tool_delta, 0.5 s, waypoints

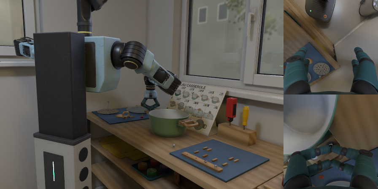R 58 339 1436, 0 100 0, -100 0 1, 0, tips 19 -8 109, 19 9 109, -19 7 108, -19 -7 108. L -389 158 1449, 0 100 -1, -99 0 13, 112, tips 19 66 131, 19 -66 131, -19 -66 131, -19 66 131. Base. Camera 446, 0 16 99, 100 -1 0

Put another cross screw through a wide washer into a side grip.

R500500501500500500515t500493500i500507500m500508501r500492501 L500500500500500500500 B500500500
